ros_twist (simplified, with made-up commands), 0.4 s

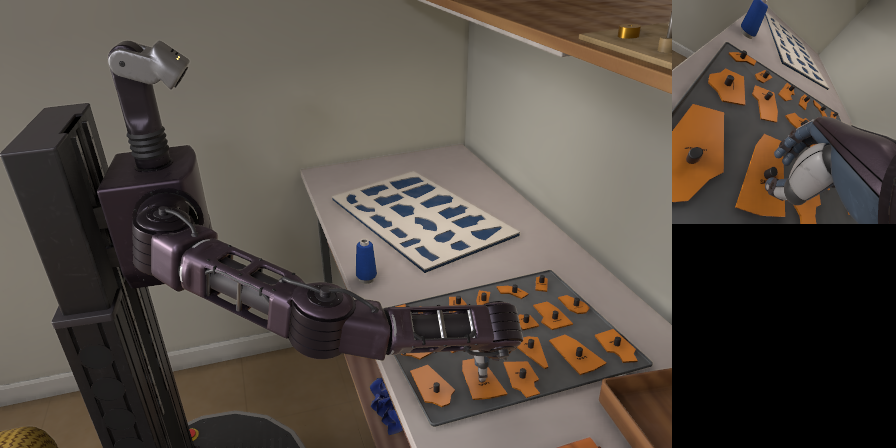R 582 -280 38, 0 0 -100, 34 94 0, 24, tips 13 21 104, 20 58 106, 5 57 105, -8 34 56, -18 33 50. Base. Camera 271 -1009 782, 9 87 -49, 99 -14 -8

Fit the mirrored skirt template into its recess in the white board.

twist: {linear: {x: 0.000, y: -0.001, z: -0.028}, angular: {x: 0.00, y: 0.00, z: 0.00}}
gripper: {position: 0.013}
thumb: {thumb_x: 0.000, thumb_y: 0.009, thumb_z: -0.001}
index: {index_x: 0.000, index_y: -0.015, index_z: 0.000}
middle: {middle_x: 0.000, middle_y: -0.013, middle_z: 0.000}
ring: {ring_x: 0.000, ring_y: 0.000, ring_z: 0.000}
little: {little_x: 0.000, little_y: 0.000, little_z: 0.000}
cmd_vel: {linear: {x: 0.000, y: 0.000}, angular: {z: 0.000}}
